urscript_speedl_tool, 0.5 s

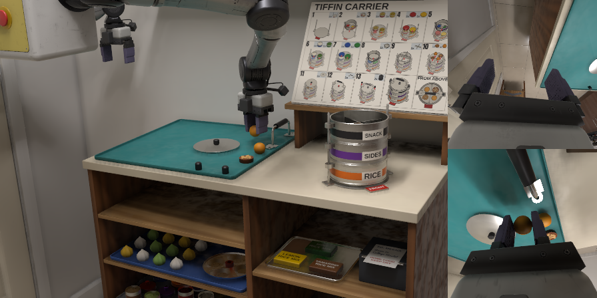R 69 467 1704, 0 100 1, 67 0 -74, 33. L -371 293 2043, 0 100 0, 80 0 -60, 94. Base. Camera 532, -2 29 96, 100 5 0

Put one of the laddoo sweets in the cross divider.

speedl(in_tool([-0.055, 0.176, -0.098, -0.01, 0.00, 0.64]), a=5) # right
rq_move(173) # right
speedl(in_tool([0.000, 0.000, 0.000, 0.00, 0.00, 0.00]), a=5) # left
rq_move(0) # left
set_base([0.000, 0.000, 0.000])
